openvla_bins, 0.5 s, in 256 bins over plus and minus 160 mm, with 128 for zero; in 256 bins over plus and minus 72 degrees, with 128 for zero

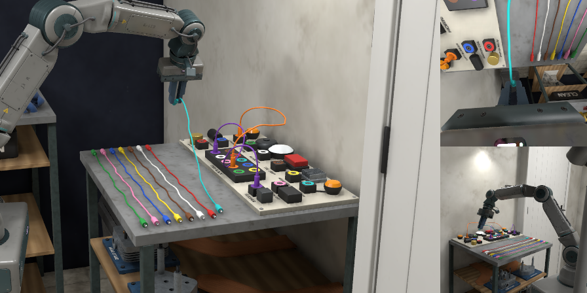R -120 -131 1972, -17 75 64, -93 9 -36, 11. Base. Camera 606, 2 -96 -29

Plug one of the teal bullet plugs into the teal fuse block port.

189 140 68 66 108 81 0 128 128 128
